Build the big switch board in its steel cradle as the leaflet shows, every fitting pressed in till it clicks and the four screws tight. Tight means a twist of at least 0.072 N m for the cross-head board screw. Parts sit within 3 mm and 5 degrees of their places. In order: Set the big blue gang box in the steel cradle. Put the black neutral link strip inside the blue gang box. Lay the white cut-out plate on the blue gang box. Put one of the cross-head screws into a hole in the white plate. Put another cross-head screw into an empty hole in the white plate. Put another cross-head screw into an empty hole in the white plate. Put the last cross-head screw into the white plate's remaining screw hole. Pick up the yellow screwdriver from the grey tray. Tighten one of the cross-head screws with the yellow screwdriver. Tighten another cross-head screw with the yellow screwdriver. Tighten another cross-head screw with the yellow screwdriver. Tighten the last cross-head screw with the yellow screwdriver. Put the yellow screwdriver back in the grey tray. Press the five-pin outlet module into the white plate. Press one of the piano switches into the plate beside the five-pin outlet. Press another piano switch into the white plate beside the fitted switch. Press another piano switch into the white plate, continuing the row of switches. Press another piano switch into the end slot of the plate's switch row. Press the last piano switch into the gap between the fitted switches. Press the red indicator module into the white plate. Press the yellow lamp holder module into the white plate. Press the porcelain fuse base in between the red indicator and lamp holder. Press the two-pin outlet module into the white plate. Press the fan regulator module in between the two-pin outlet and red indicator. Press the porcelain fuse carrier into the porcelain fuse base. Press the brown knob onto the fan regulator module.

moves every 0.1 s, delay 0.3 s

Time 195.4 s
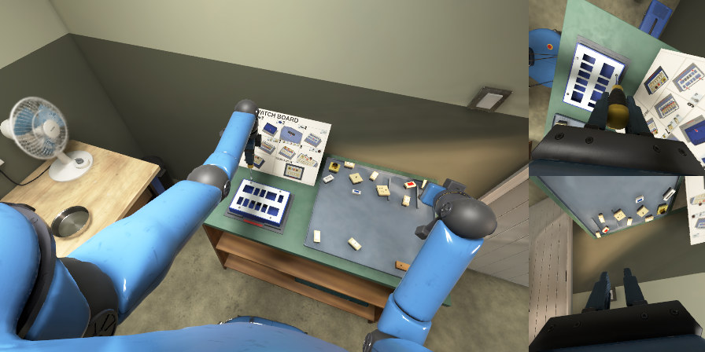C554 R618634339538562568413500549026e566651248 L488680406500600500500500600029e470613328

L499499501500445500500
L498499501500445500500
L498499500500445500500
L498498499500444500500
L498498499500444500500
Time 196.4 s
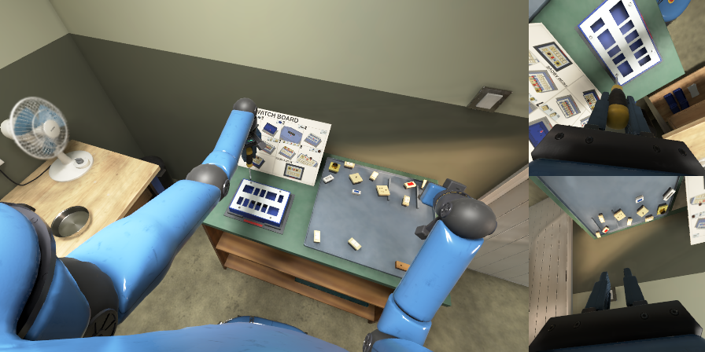C554 R618634339538562568413500549026e566651248 L487679407500600500415500448029e469613329

L500498498500448500500
L500499498500459500500
L500499499501472500500
L500499500501486500500
L500500500500496500500
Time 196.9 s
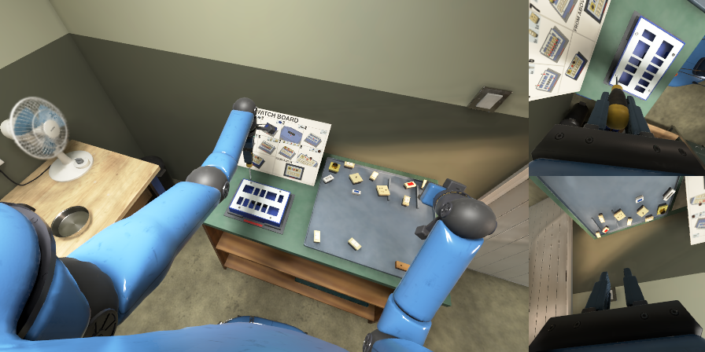C554 R618634339538562568413500549026e566651248 L487678406500600499499499400029e469614328

hold
L500499499
hold
hold
hold
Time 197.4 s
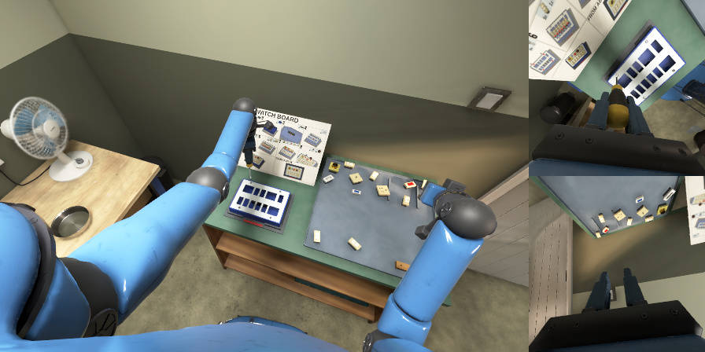C554 R618634339538562568413500549026e566651248 L487678406500600500518500402029e469614328

L500503500
L500506500
L499507499
L499506499
L499507499
L500506499
